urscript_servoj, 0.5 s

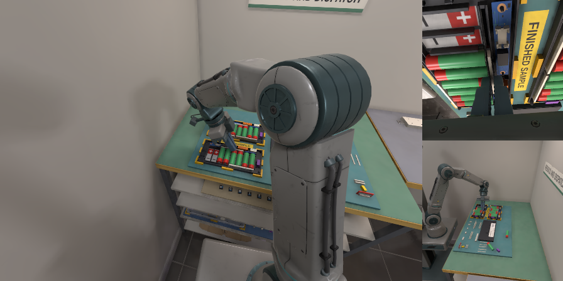R joints -28 21 9 103 -25 79 -39, 443 166 41, -4 -50 -87, 100 -8 0, 4. Torso joints 302. Base. Camera 3 165 515, 69 13 -72, 18 -98 0
servoj([-0.4915, 0.3588, 0.1542, 1.8007, -0.4437, 1.3783, -0.6730])
rq_move(246)
set_torso([0.302])
set_base([0.000, 0.000, 0.0000])

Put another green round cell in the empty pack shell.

servoj([-0.4419, 0.3450, 0.1306, 1.7470, -0.3976, 1.4226, -0.6938])
rq_move(237)
